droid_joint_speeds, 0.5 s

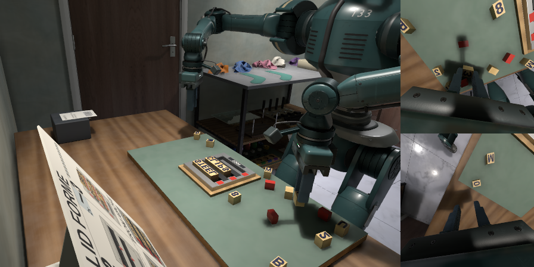R joints 96 68 -108 115 -93 79 -89, 395 -310 130, -1 -1 -100, 70 72 -1, 32. L joints 93 48 -113 111 -96 70 27, 415 203 85, 0 0 -100, -60 -80 0, 23. Torso joints 438. Base. Camera 868 521 423, -48 -79 -39, -86 51 4

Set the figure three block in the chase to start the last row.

[0.00, 0.00, 0.00, 0.00, 0.00, 0.00, 0.00, 0.71, -0.07, -0.71, 0.15, -0.27, 0.08, 0.07, -0.34, 0.87, 0.000, 0.000, 0.000, 0.000]
